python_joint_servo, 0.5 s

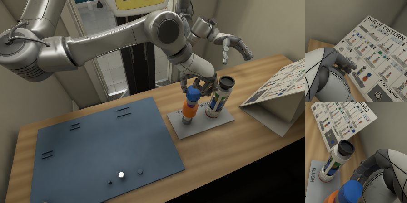R joints 63 38 -66 120 53 -65 35, 559 41 210, -1 0 -100, 52 85 -1, 40, tips 14 20 134, 26 76 136, 7 76 135, -11 47 60. L joints -32 18 -20 132 -54 -60 141, 399 362 133, 89 -6 -46, -7 -100 0, 104, tips 9 10 133, 25 -112 135, 6 -113 135, -11 -113 131. Torso joints 784. Base. Camera 845 -191 600, -59 18 -79, 33 94 -3
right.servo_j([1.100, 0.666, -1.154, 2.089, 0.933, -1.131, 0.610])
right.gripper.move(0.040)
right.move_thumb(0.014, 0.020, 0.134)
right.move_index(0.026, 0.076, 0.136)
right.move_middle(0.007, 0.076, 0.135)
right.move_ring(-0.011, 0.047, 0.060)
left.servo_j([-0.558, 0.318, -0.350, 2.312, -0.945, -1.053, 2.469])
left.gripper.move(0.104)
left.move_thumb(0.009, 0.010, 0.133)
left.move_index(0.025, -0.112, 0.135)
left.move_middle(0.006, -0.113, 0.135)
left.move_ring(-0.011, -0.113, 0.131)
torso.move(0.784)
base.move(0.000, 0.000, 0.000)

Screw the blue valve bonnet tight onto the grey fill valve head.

right.servo_j([1.078, 0.426, -1.199, 2.096, 0.530, -1.840, 1.609])
right.gripper.move(0.025)
right.move_thumb(0.015, 0.034, 0.132)
right.move_index(0.025, 0.067, 0.134)
right.move_middle(0.007, 0.071, 0.133)
right.move_ring(-0.011, 0.046, 0.061)
left.servo_j([-0.559, 0.317, -0.350, 2.311, -0.947, -1.053, 2.470])
left.move_middle(0.007, -0.113, 0.135)
